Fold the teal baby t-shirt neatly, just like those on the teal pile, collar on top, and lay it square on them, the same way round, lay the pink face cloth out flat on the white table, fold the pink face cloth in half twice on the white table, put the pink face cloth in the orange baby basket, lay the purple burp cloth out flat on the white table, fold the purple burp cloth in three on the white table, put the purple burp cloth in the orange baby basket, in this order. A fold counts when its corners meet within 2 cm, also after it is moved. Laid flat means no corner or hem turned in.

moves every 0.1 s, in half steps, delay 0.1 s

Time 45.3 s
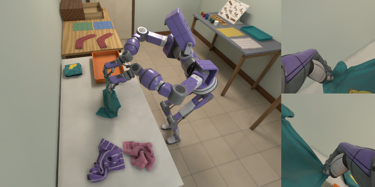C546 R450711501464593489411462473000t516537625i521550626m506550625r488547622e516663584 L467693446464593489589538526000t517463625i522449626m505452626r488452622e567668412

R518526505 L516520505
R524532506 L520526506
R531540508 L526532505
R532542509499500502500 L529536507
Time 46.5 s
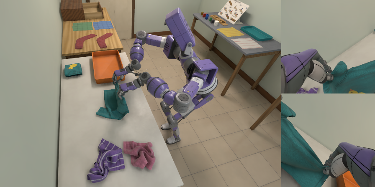C546 R467733506462592489412460474000t516537625i521550626m506550625r488547622e516674589 L483713450462592489588540526000t517463625i522449626m505452626r488452622e575677406

R523524505 L531538508
R522526507501500503500 L530538510499500502500
R520522506 L530540510499500502500
R520520506499500502500 L531538508501500503500
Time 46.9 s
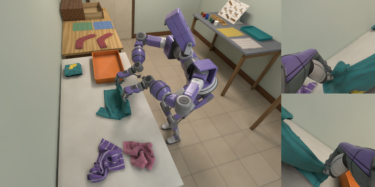C546 R472738507460591488413459474000t516537625i521550626m506550625r488547622e517677590 L489721452461591488587541526000t517462625i522449626m505452626r488452622e577682405

R520520506498500503500 L532540509501500503500
R518518505 L532540509498500503500
R518518505499500504500e499502494 L531540511498500503500
R516518505e498500492 L531538511499500504500
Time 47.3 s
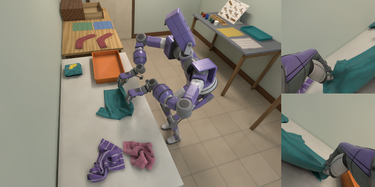C546 R476742508459590487414457474000t516537625i521550626m506550625r488547622e517680591 L496729454458590487586543525000t517462625i522449626m505452626r488452622e580687404

R516516505499500504500e499504494 L532536509
R518516505 L533536507499500502500
R517514504498500503500 L534534510498500503500e507518500
R517514504 L534534510
